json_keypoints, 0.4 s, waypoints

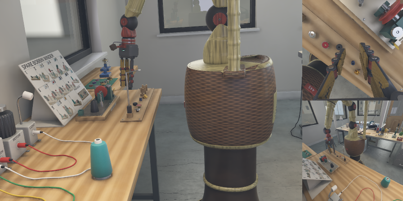R 465 27 112, 8 11 -99, 79 -62 -1, 35. Base. Camera -76 1525 471, 27 -92 -28, -96 -26 -7
{"arm": {"points": [456.0, 14.1, 230.5, 444.0, 44.2, 111.8, 486.9, 10.3, 111.5]}, "base": [0.0, 0.0, 0.000]}

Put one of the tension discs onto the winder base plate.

{"arm": {"points": [371.6, 111.6, 186.5, 363.8, 154.5, 71.4, 411.7, 128.1, 71.3]}, "base": [0.2, -0.2, 0.000]}
